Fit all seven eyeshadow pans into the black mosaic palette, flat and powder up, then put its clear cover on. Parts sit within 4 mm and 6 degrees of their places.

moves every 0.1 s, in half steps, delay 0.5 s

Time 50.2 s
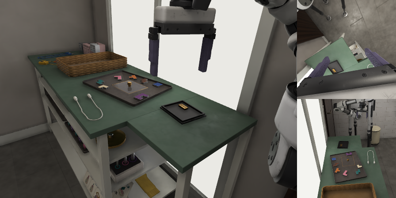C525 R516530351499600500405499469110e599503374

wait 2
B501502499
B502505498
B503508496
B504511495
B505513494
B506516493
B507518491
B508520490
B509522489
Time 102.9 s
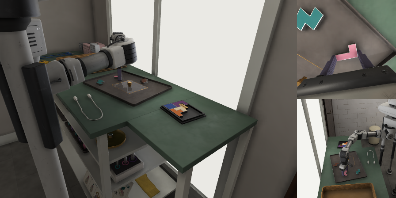C525 R459595526500600500486500599064e477538438

R577482412499528501500
R578492411499530501500
R577498410500530500500
R577498410499532499500
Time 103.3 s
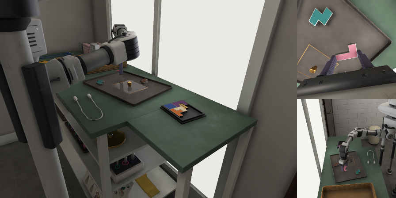C525 R465583519500600501491499600064e482531430

R578500411499532499500
R578500411499532501500
R578500411499532501500
R578500411500532500500
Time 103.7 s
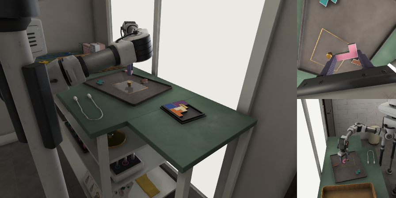C525 R479580503500600501509499600064e491529416

R577500412500532500500
R577500412500532500500
R577500412499532501500
R578500411497530500500
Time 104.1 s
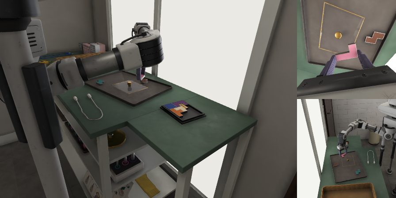C525 R497580482500600500534500594064e500528392

R578500411499532499500
R578500411500532500500
R578500411500532500500
R578500411500532500500
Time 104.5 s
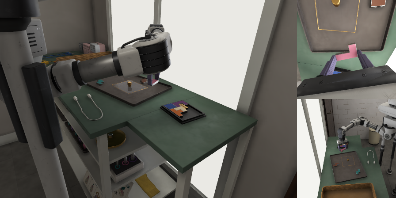C525 R513580464500600501555500584064e502527374

R578502411499530499500
R577506412500528500500
R571516418500522500500
R564526428500516500500
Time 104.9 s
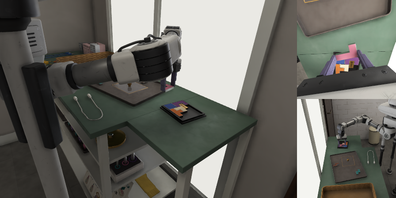C525 R527580448500600500570500571064e502527363

R547534448499510499500
R528538469
R511534486
R504524496
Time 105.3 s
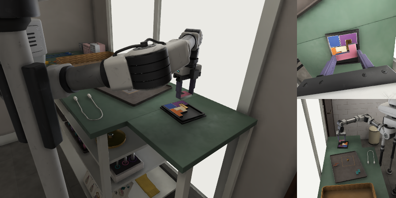C525 R543581430499600501584500555064e500528351

R500516500
R499510501
hold
hold
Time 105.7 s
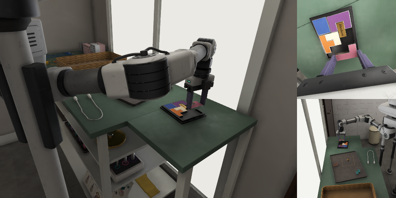C525 R551589420500600500587500550064e499533346

R500500500
hold
hold
R499508501
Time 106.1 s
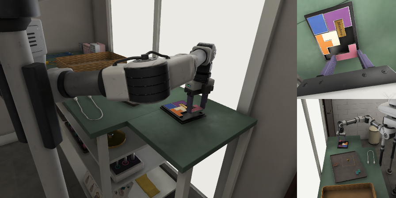C525 R551591420500600500587500550064e499534346

R497514500
R497514500
R500510500
R500506500
R500506500
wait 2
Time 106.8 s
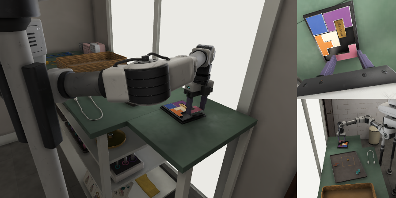C525 R551593420500600500587500550064e500534346

hold
R503502500
R506504500500502500510
R506504500500502500507
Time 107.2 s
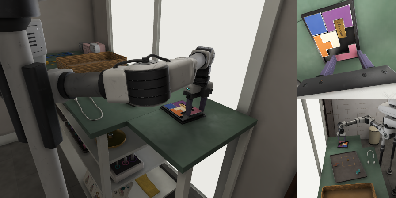C525 R551595420500600500587500550064e500535345

R503502500500500500500
hold
R500500500
hold
hold
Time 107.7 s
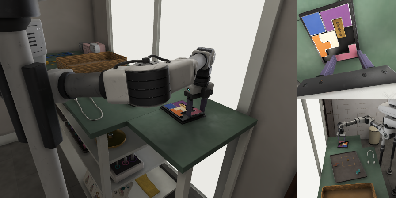C525 R551595420500600500587500549064e500535346

R499482501
R497462506
R489442523500504500500
R476436544500510500484
R459448569500520500500
R449466588500530500500
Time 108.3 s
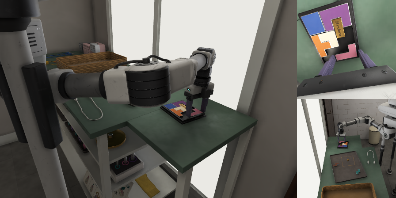C525 R552595420500600500587500549071e500536346

R443484596500536500500
R442492600500538500500
R440498599500538500500
R442500600500538500500
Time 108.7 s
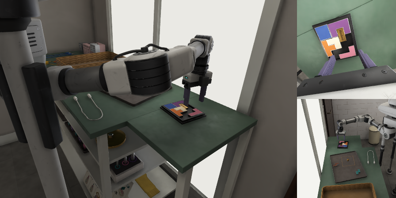C525 R547582428500600500590500543071e500529351

R443502599500540500500
R442500600500540500500
R443500599500538500500
R443500599501538499500
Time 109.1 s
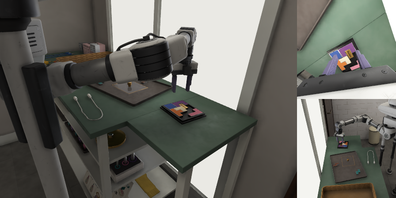C525 R535580448500600500598500518055e502526365

R443500599501540499500
R442500600500540500500
R442500600500538500500
R442502600501538499500
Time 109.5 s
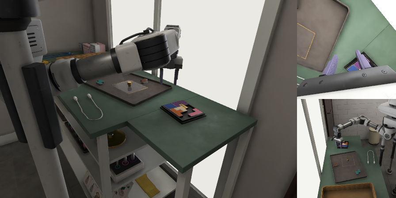C525 R525580466500600500600500494055e501524377

R442506597501538499500
R443512596500536500500
R449524588500530500500
R456536575501522499500
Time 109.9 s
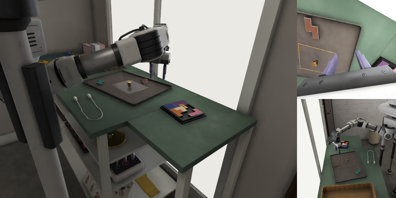C525 R512580490500600500593500463055e497524401

R472542551501512499500
R484542527
R494534511
R499524504
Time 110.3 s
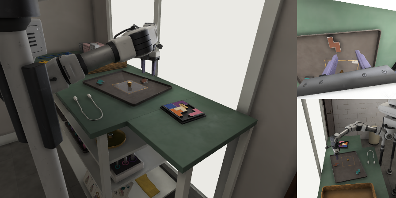C525 R500583509500600499581500441055e488527420

R500514500
R501510499500502500500
hold
hold
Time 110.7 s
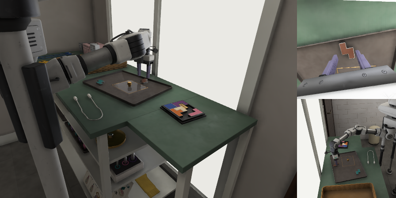C525 R496591517500600500578500437055e485531427

hold
R503506497
R507512496500502500500
R508516494500504500500
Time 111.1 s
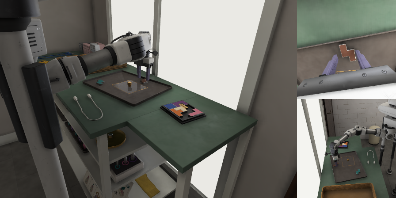C525 R496593517500600500577500436055e485532427

R506512497
R501508499
hold
hold
R500500500500500500483
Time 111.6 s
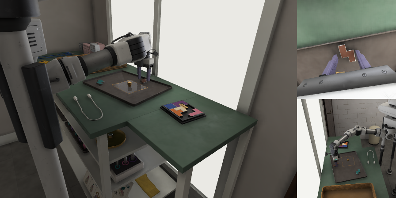C525 R497595516500600500577500436055e486533426

hold
hold
hold
hold
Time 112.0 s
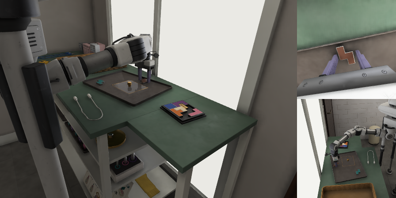C525 R497596516500600500576500435055e486534426

hold
hold
R500500500500500500494
hold
hold
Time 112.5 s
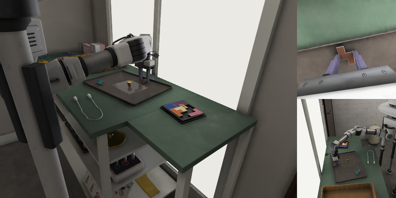C525 R497596516500600500576500435042e486534426

R500482500
R503462497
R510440482
R518434459500502500500
R530444431500506500500
R538460411500510500500
R544478400499510501500
R545490398499510501500
R547498397499512501500
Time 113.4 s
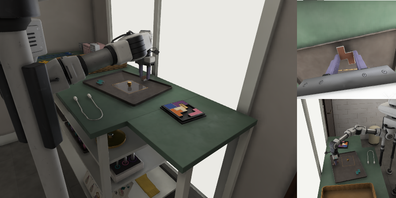C525 R499588513500600500576500435042e488528422

R545500395499512501500
R545500395500512500500
R544500397500510500500
R545500398499510501500e513510405
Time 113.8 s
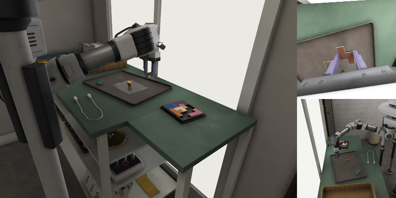C525 R505580498501600500572500431042e494523408

R545500398499512501500e510516408
R545500398500512500500
R544498397500512500500
R544500397500510500500
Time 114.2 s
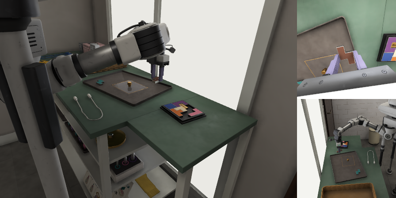C525 R516580474501600500566500425042e499519382

R545502398499510501500
R545504398499510501500
R544508400500512500500
R541518408500510500500
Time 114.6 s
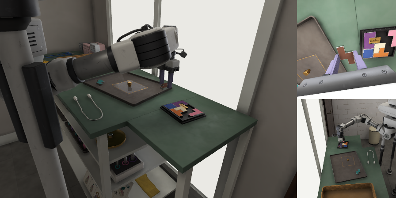C525 R525580453500600500560500420042e500521363

R536528422
R524536448500502500500
R513536470
R504530487
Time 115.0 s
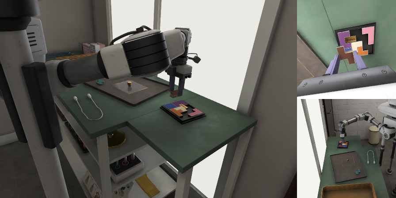C525 R533581434500600500554500416042e498521351

R500522497
R500514500
R500508500
R500504500
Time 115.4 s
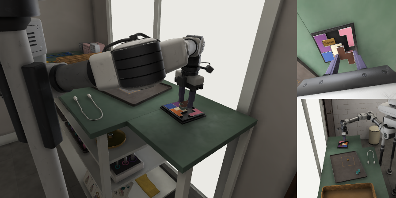C525 R540586418500600501550501413042e495524340

hold
hold
hold
hold
